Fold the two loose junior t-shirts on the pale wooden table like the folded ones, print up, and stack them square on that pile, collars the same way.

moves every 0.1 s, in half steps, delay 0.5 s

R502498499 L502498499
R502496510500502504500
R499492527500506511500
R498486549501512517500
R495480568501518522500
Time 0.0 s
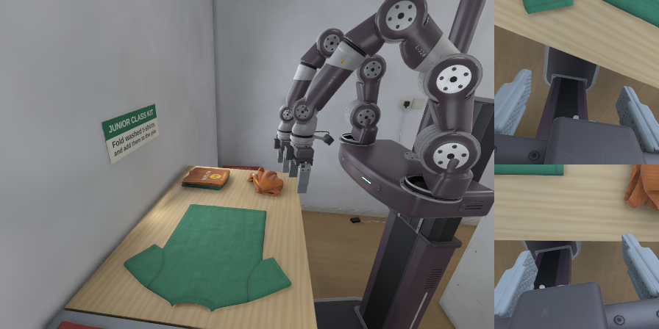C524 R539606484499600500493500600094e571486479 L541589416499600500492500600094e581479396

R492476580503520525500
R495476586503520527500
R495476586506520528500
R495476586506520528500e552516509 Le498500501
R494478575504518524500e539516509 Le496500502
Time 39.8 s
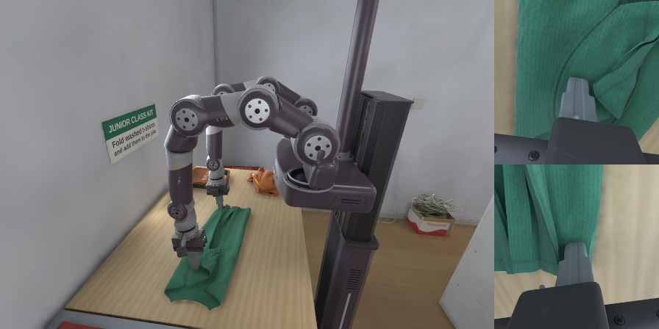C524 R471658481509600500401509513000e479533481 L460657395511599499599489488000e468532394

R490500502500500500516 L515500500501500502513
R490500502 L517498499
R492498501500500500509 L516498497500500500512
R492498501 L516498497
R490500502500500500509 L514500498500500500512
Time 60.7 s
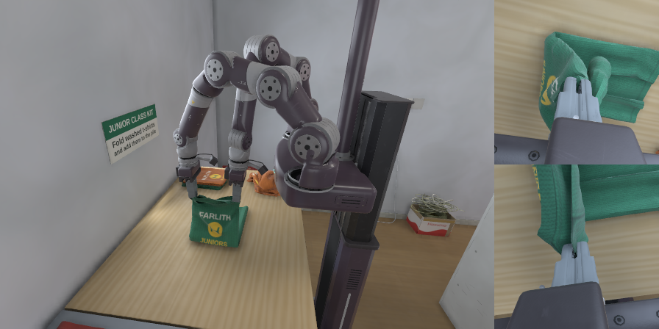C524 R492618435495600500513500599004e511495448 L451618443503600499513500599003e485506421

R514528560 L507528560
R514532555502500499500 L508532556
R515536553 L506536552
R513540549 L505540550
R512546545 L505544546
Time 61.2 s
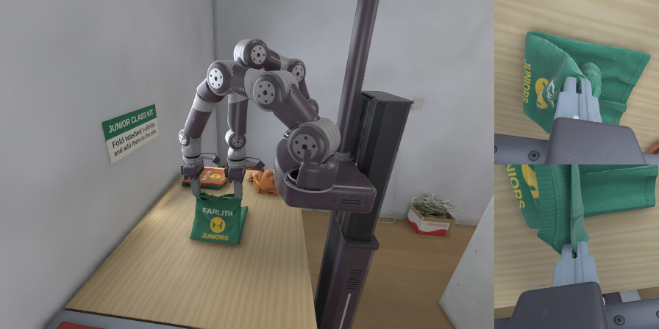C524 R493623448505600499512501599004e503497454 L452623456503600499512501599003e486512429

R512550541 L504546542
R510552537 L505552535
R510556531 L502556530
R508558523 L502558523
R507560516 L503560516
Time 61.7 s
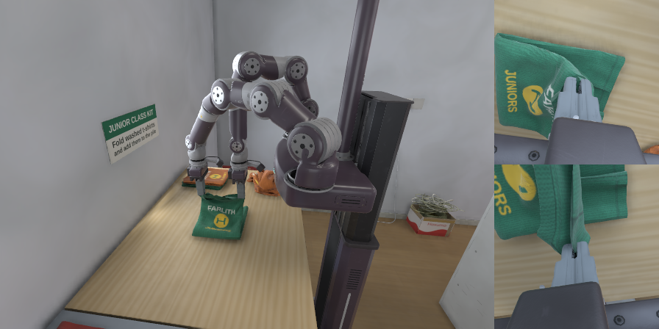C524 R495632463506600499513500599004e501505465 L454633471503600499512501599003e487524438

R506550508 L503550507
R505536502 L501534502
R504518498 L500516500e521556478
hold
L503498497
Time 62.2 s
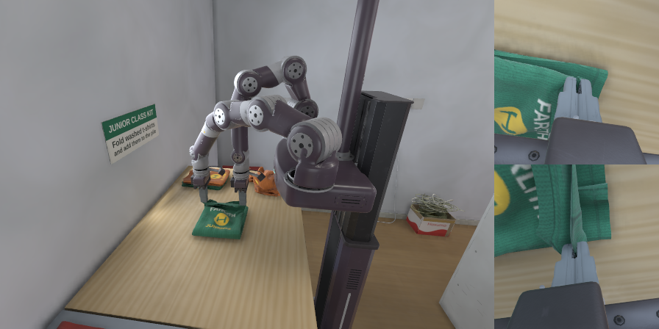C524 R497648472506600499513500599004e501520473 L454648480503600499512501599003e487542444

hold
hold
R502500499
hold
hold
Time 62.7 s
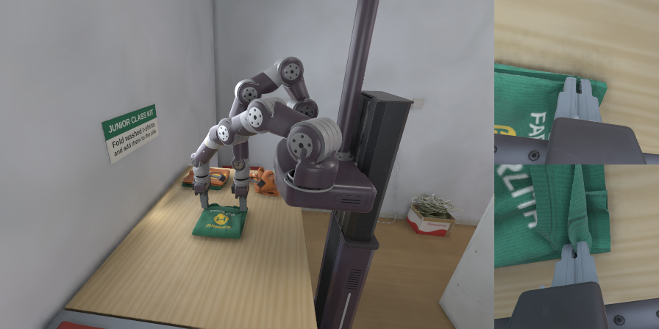C524 R497654473505600499512500599004e502528474 L454654481503600499512500599003e490555441

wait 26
R502498504500500500510 L502498504501500502510
R501498508498500501520 L504498509500502500520
R500498515 L507498516500502500500
R501496522500500500503 L511496519500500500503
R501488517 L507488516
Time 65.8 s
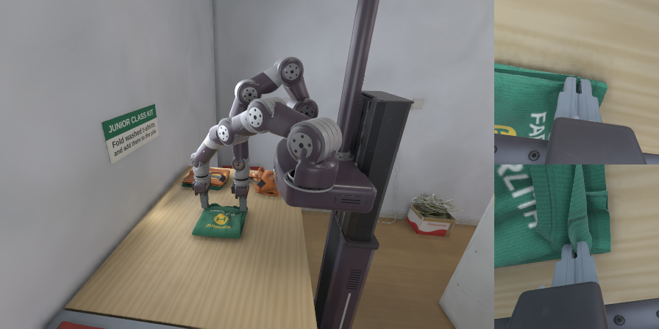C524 R497654473505600499512500599004e501528474 L454654481503600499512500599003e490555441

R502482510 L507482510
R502478504 L508476503
R504476498 L510474498
R501474493 L508474494
R501474493 L505474491
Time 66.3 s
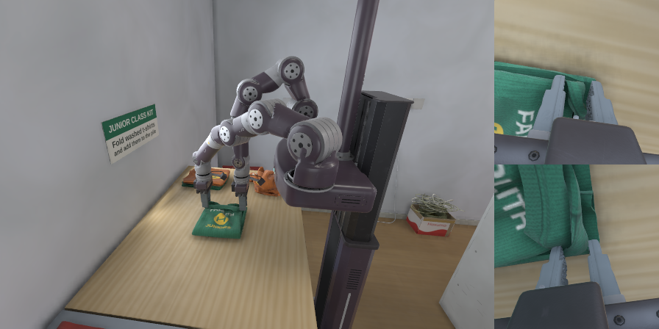C524 R497654477505600499512501599027e503528478 L456654484503600499512500599026e491556443

R500476491 L504474489
R502476490 L504474489
R502480490 L502480490
R501486493 L502486490
R502494495
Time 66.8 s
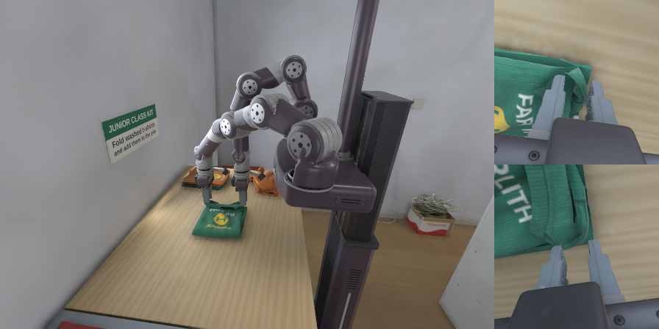C524 R497648477505600499512501599027e502522478 L457648485503600500512500599026e492550444

L501496497
hold
hold
hold
hold
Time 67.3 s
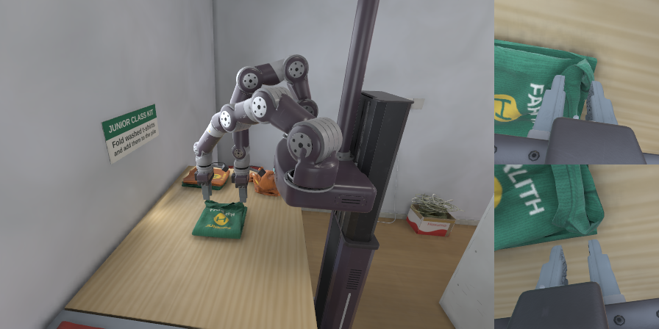C524 R497643476505600499512500599027e502517477 L458643483503600500512500599026e492543443

R501498497 L503498497
R500498496
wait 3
R499498492502500504496 L501498488502500499496
R493498485504500505489 L501498478504500500489
R489500476508500507500 L502498466506500499500
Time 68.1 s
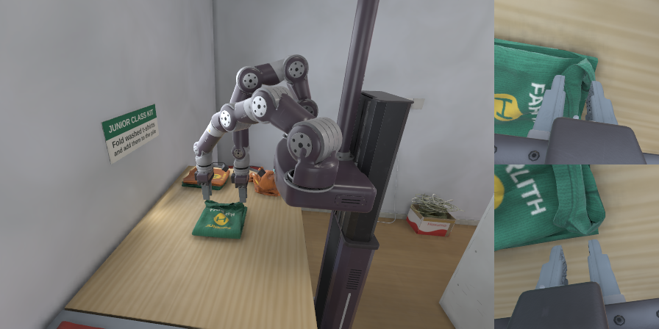C524 R497643475505600499512501599027e502517476 L458643483503600499512500599026e492543443

R488502473509500509500 L502500462505500498500
R492502482506500508500 L501500473504500498500
hold
R502498499501500502493 L504498498500500500493e503508492
R495502489505500506500 L502500486504500498500e504510480
R488506479509500511500e494508476 L502504471507500497500e497500473
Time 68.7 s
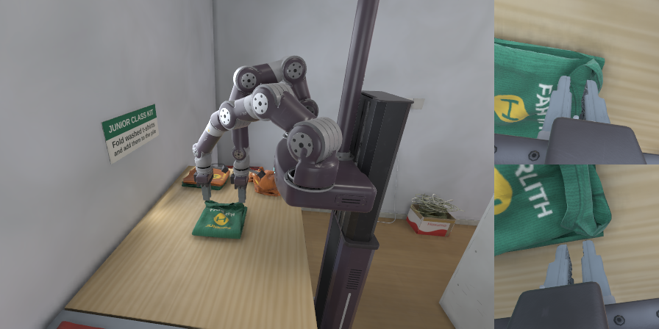C524 R495643473502600502512498599016e499517472 L458643479503600502512498599015e491540440

R489504481509500509500e499508468 L501504473507500497500e498502477
Re496504482 Le504512485
Re494500496 L501498497e512520488
R503498501498500501493 L503498501498500501493
R499506498502500504500 L502506495502500499500
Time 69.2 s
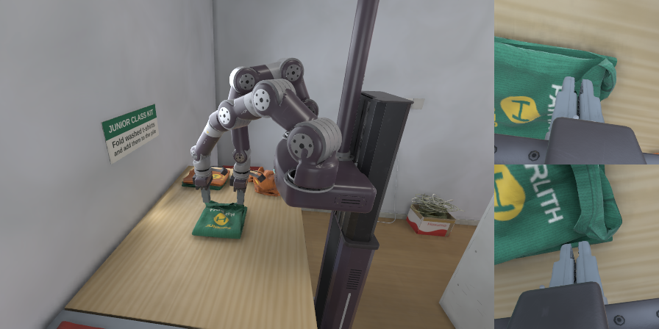C524 R494644470497600506513495599007e497517466 L458644475505600505512495599007e491540436

R499520492506498508500 L502520486504500498500
R497532488506498508500 L501532482504500498500
R498538490503500503500 L499538487
R500536496 L501536493
R501528497 L501526502
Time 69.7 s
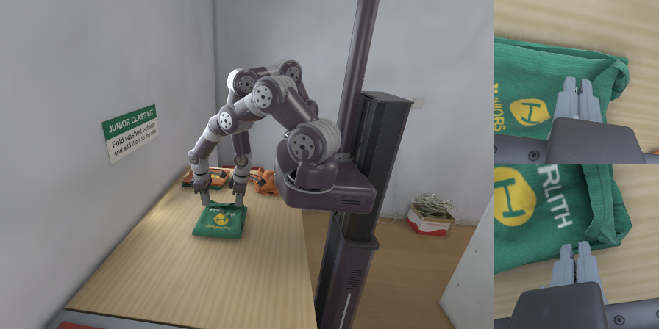C524 R492645467492599509513492599000e497518462 L458644471506600508512492599000e493542432

R503494501500500500500 L501494502500500500500
hold
R504494498500500500500 L502492499500500500500
R502494499 L500492500
hold
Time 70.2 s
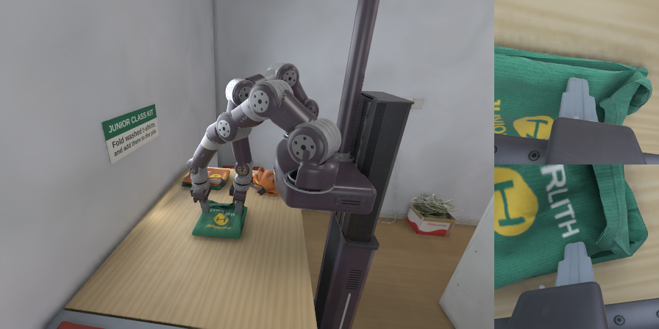C524 R491653465489599513513489598000e496527457 L457653467508599509512490599000e491548430

hold
hold
hold
L499486487499500503500
L492472473497500503510
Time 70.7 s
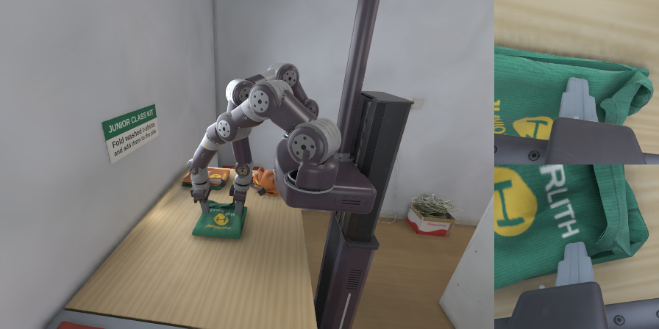C524 R492652466489599513513489598000e496526457 L457653468508599509512490599000e491547430

L487460456495500504507
L484456439495500504509
L481458429495500504500
L479462424493500503521
L479468424493500503500
L480474421495500502513
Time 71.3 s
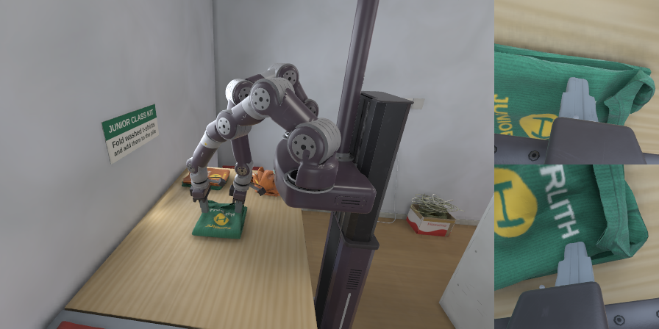C524 R491652466489599513513489598000e496526457 L457650465506599508512491599009e491544429

L481480419495500502500
L482484420495500502506
L484490435495500502500
L489494452
L495496474
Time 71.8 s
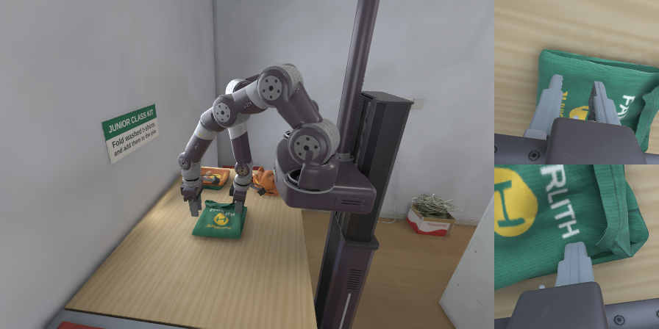C524 R491652466489599513513489598000e496526457 L451640447503600504512496599031e490532419

L500498491498500501500
hold
hold
hold
hold
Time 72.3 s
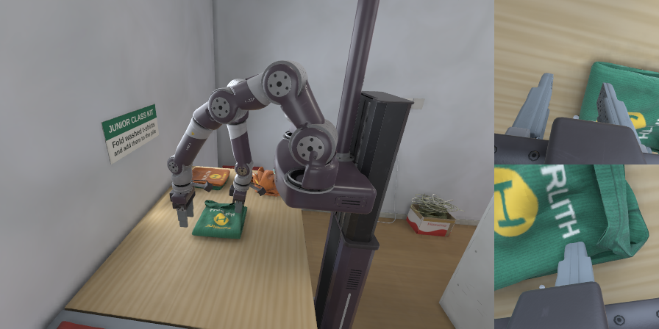C524 R491652465489599513513489598000e496526457 L446637429501600501512499599050e488528410

hold
L501498502
hold
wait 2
R503506501499500498500
R501512502
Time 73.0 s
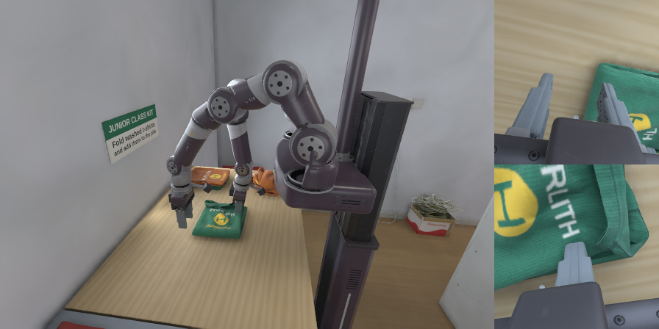C524 R491652466489599513513489598000e496526457 L446637428500600500512500599050e488528410

R501514502500500496500
R501512502
R500508500499500498500
R502502499
hold
hold
